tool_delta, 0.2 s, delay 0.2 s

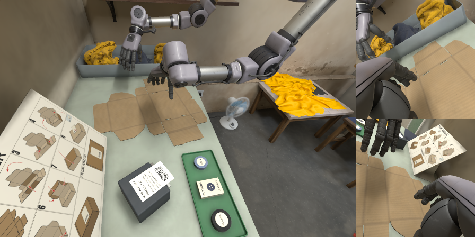R -189 409 798, -2 100 -7, -24 -7 -97, 96, tips 15 -12 123, 26 105 124, 5 106 125, -16 106 122, -40 102 103. L -28 418 606, 0 100 0, 46 0 -89, 96, tips 15 12 123, 26 -105 124, 5 -106 125, -16 -106 122, -40 -102 103. Base. Camera 566, 5 70 71, 100 -7 0

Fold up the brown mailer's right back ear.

R500497537t500500500i500500500m500500500r500500500l500500500 L500500537t500500500i500500500m500500500l500500500 B500500500
